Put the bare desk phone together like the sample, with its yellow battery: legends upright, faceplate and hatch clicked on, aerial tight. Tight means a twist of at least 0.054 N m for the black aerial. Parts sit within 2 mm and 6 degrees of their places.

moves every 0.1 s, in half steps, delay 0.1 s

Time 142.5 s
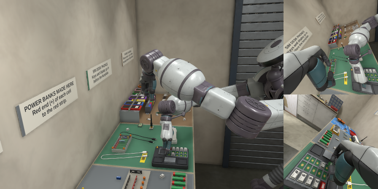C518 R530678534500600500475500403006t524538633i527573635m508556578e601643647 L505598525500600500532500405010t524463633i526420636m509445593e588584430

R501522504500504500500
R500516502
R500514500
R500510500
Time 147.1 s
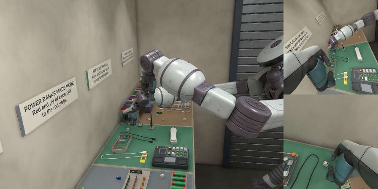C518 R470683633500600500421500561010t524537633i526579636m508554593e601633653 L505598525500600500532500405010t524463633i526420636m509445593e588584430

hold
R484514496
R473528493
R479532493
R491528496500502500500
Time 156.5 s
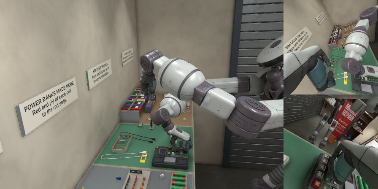C518 R550684538500600500597500475002t524542634i527571636m509556578e589615627 L505598525500600500532500405010t524463633i526420636m509445593e588584430

Rt500496500i499506500m500499507
Rt500498500m500500507
Rt500500499i499502499m500500508
Rm500500507
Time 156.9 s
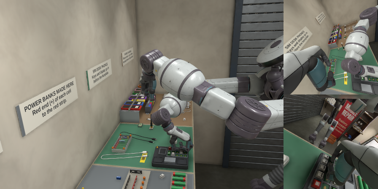C518 R550684538500600500597500475007t524539634i526577636m509555585e589615627 L505598525500600500532500405010t524463633i526420636m509445593e588584430

R500498500m500499506
R500488500m500500503e500486500
R501478504500502500500m500500502e500480506
R501468521500510500500
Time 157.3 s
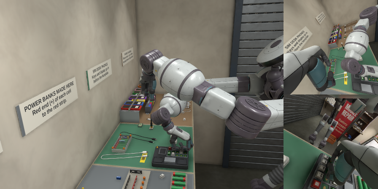C518 R550681539500600500597500474006t524539633i526577635m509554592e589613627 L505598525500600500532500405010t524463633i526420636m509445593e588584430

R503466546500522500500
R502472585500540500500e531484609
R504484616499556498500e551488644
R507488631499562498500e568494657
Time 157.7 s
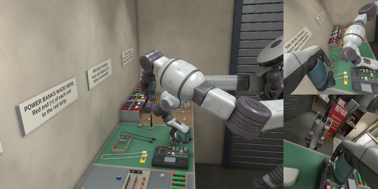C518 R551676555500600501585501448006t524539633i526577635m509555593e595610649 L505598525500600500532500405010t524463633i526420636m509445593e588584430

R507488631498564500500e580494652
R507488629500564500500e589492641
R507490629500562498500e594490628
R505492629499562498500e602490620
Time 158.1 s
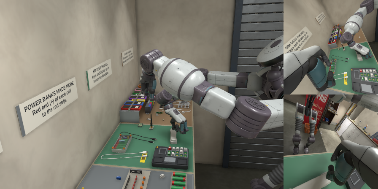C518 R553673584500600501552501414006t524539633i526577635m509555593e614608679 L506598525500600500532500405010t524463633i526420636m509445593e588584430

R505492629498562500500e607490609
R507494629500562500500e613490600
R507496629500562500500e612490588
R507500629500562500500e615492578
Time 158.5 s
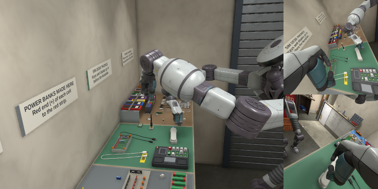C518 R555672608500600500512500401006t524539633i526577635m509555593e632606696 L505598525500600500532500405010t524463633i526420636m509445593e588584430

R505498629500562500500e610490564
R506498627500562500500e610490556
R508500628502562500500e604494546
R508502628502562500500e600496539
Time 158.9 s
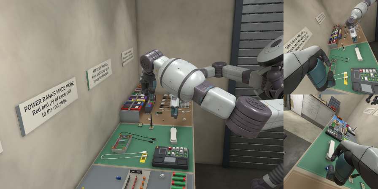C518 R556672637501600500465500406006t524539633i526577635m509555593e657604711 L506598525500600500532500405010t524463633i526420636m509445593e588584430

R505498629502562500500e595494532
R507500629502562500500e592498527
R505498629501562502500e583494521
R508502628502562500500e575500514
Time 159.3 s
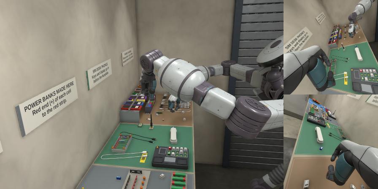C518 R558672665501600499426500433006t524539633i526577635m509555593e678603718 L505598525500600500532500405010t524463633i526420636m509445593e588584430

R506498627502558500500e567502511
R506502627502542500500e548500508
R505506629502526500500e534502504
R505504629
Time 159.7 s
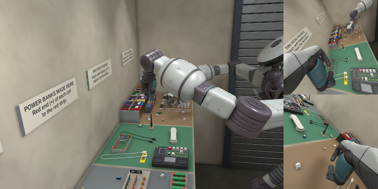C518 R560672693501600499406500465006t524539633i526577635m509555593e692603721 L506598525500600500532500405010t524463633i526420636m509445593e588584430

R503502629
R508510628
R505510629e490500500
R505514629
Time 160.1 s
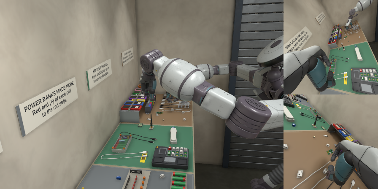C518 R562673721500600499406500467006t524539633i526577635m509555593e696605721 L506598525500600500532500405010t524463633i526420636m509445593e588584430

R504514627
R506522625
R507526623
R506528611e451512490
